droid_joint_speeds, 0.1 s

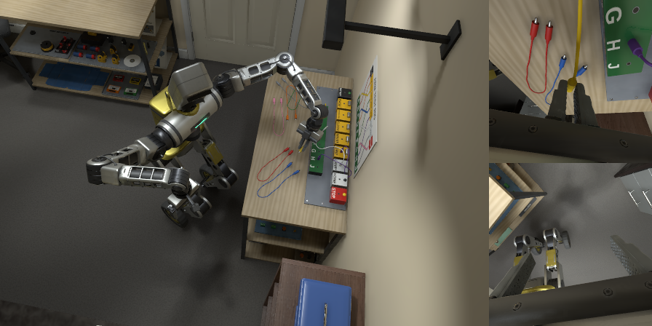R joints -7 126 31 107 -49 97 -148, 339 -318 335, 0 0 -100, 0 -100 0, 110. L joints 112 62 -121 87 -56 70 107, 472 303 124, 1 -41 -91, 100 2 1, 12. Torso joints 324. Base. Camera 836 -627 1634, -30 39 -87, 77 64 3

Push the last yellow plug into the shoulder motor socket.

[-0.01, 0.01, 0.01, -0.02, 0.01, 0.00, -0.01, 0.00, 0.47, -0.18, -0.18, -0.41, -0.59, 0.76, -0.21, 1.00, -0.002, 0.000, 0.000, 0.00]
